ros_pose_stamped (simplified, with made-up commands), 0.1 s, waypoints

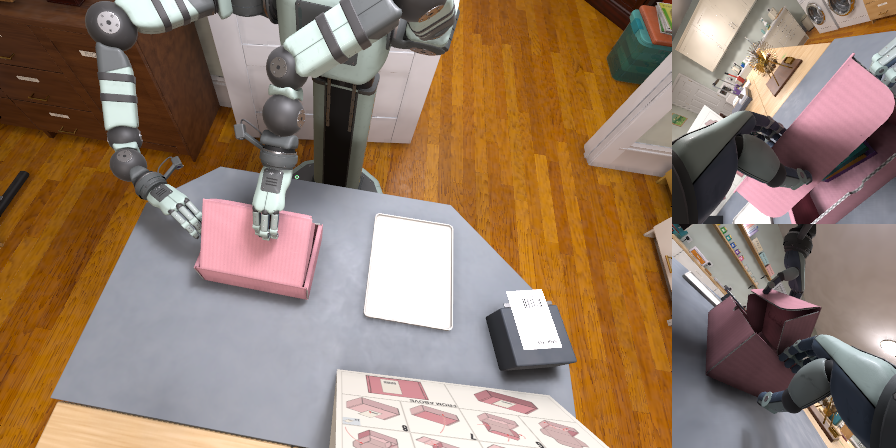R 567 -153 60, 28 63 -72, 29 66 69, 50, tips 13 8 104, 18 70 105, 3 70 105, -11 71 102. L 549 9 150, 10 0 -99, -99 -9 -10, 54, tips 12 -6 105, 18 -72 105, 3 -73 105, -11 -71 102. Base. Camera 844 199 765, -46 -9 -88, -28 96 5
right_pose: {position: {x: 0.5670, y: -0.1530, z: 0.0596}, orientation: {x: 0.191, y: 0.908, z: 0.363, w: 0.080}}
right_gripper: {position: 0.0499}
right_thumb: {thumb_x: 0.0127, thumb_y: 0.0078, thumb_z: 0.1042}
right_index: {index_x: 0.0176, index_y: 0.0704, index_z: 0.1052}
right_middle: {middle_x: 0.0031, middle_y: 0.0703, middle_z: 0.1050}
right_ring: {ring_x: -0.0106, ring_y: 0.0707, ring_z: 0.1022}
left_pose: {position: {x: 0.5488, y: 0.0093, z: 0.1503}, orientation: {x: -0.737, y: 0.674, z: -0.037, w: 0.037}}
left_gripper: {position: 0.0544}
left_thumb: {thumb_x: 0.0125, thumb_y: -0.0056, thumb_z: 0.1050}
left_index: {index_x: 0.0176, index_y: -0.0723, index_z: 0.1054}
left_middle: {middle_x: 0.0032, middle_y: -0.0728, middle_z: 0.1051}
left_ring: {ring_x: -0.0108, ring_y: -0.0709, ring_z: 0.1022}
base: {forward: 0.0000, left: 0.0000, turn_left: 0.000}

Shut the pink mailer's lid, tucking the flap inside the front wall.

right_pose: {position: {x: 0.5670, y: -0.1549, z: 0.0492}, orientation: {x: 0.196, y: 0.913, z: 0.351, w: 0.074}}
right_gripper: {position: 0.0354}
right_thumb: {thumb_x: 0.0128, thumb_y: 0.0079, thumb_z: 0.1042}
right_index: {index_x: 0.0173, index_y: 0.0520, index_z: 0.1023}
right_middle: {middle_x: 0.0032, middle_y: 0.0702, middle_z: 0.1051}
left_pose: {position: {x: 0.5507, y: 0.0092, z: 0.1482}, orientation: {x: -0.737, y: 0.674, z: -0.032, w: 0.034}}
left_gripper: {position: 0.0394}
left_thumb: {thumb_x: 0.0126, thumb_y: -0.0113, thumb_z: 0.1052}
left_index: {index_x: 0.0176, index_y: -0.0691, index_z: 0.1057}
left_middle: {middle_x: 0.0032, middle_y: -0.0724, middle_z: 0.1048}
left_ring: {ring_x: -0.0108, ring_y: -0.0705, ring_z: 0.1023}
base: {forward: 0.0007, left: 0.0007, turn_left: 0.000}
